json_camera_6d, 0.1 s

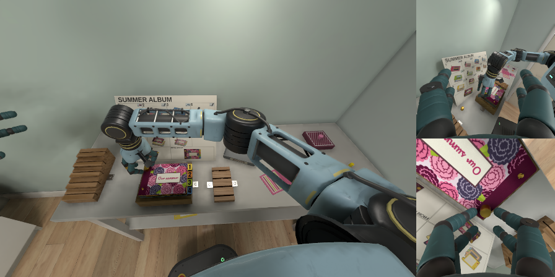R -236 94 549, -8 60 79, -70 53 -48, 27, tips 18 -22 131, 19 21 131, -19 21 131, -19 -22 131. L -427 -11 310, 83 -30 46, 55 43 -72, 112, tips 19 66 131, 19 -66 131, -19 -66 131, -19 66 131. Base. Head -20 49. Camera 566, 0 -66 -75
{"right": {"position": [-0.236, 0.094, 0.549], "rotation": [0.713, 0.591, -0.378, -0.697, 0.534, -0.479], "gripper": 0.027, "thumb": [0.018, -0.022, 0.131], "index": [0.019, 0.021, 0.131], "middle": [-0.019, 0.021, 0.131], "ring": [-0.019, -0.022, 0.131]}, "left": {"position": [-0.427, -0.011, 0.310], "rotation": [-0.020, -0.852, -0.523, 0.553, 0.426, -0.716], "gripper": 0.112, "thumb": [0.019, 0.066, 0.131], "index": [0.019, -0.066, 0.131], "middle": [-0.019, -0.066, 0.131], "ring": [-0.019, 0.066, 0.131]}, "base": [0.000, 0.000, 0.000], "head": [-0.350, 0.850]}

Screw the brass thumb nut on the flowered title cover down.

{"right": {"position": [-0.241, 0.101, 0.543], "rotation": [0.983, 0.181, -0.021, -0.150, 0.738, -0.658], "gripper": 0.026, "thumb": [0.019, -0.022, 0.131], "index": [0.019, 0.021, 0.131], "middle": [-0.019, 0.021, 0.131], "ring": [-0.019, -0.022, 0.131]}, "left": {"position": [-0.427, -0.011, 0.310], "rotation": [-0.019, -0.852, -0.524, 0.554, 0.427, -0.715], "gripper": 0.112, "thumb": [0.019, 0.066, 0.131], "index": [0.019, -0.066, 0.131], "middle": [-0.019, -0.066, 0.131], "ring": [-0.019, 0.066, 0.131]}, "base": [0.000, 0.000, 0.000], "head": [-0.350, 0.850]}
